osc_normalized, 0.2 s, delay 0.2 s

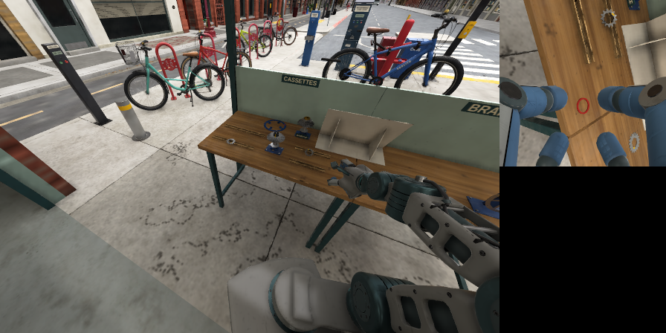R 366 -308 220, 67 -29 -68, -15 -96 25, 47, tips 0 -33 158, 32 0 157, 0 33 157, -33 0 157. Base. Head -12 45. Camera 18 146 719, 69 -15 -71, -21 -98 0

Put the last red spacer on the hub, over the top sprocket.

[-0.003, -0.006, 0.003, 0.000, 0.000, 0.000, 0.42, 0.000, 0.000, 0.000, 0.000, 0.000, 0.000, 0.000, 0.000, 0.000, 0.000, 0.000, 0.000, 0.276, -0.012, -0.149, 0.000, 0.000]
